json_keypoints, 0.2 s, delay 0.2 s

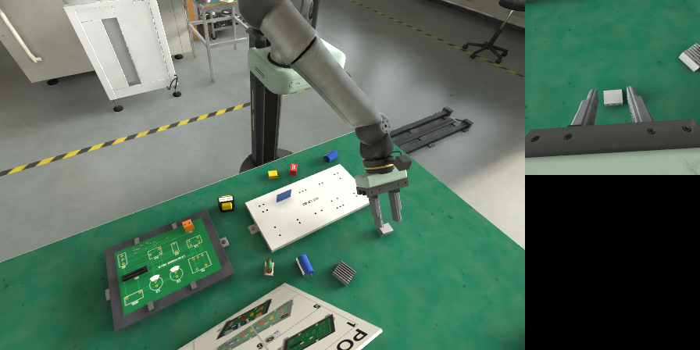R 684 -99 39, 70 -11 -71, -16 -99 0, 41. Camera 825 -525 578, -57 31 -76, 46 89 2
{"arm": {"points": [599.7, -85.7, 123.4, 688.5, -69.1, 38.8, 678.9, -129.1, 38.8]}}

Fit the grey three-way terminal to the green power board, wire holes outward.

{"arm": {"points": [599.5, -84.8, 120.7, 687.9, -68.5, 35.6, 678.4, -128.5, 35.9]}}
